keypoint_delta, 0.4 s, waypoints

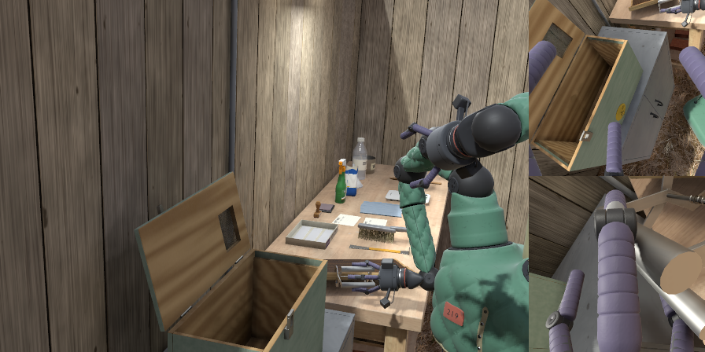R 312 820 1880, -95 13 30, 33 38 87, 80. L 321 274 1221, -26 43 87, 95 -5 31, 102. Camera 1800, 1 25 97, 100 -3 0

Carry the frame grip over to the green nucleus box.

R501517495512514533487484467 L500500500500500500500500500
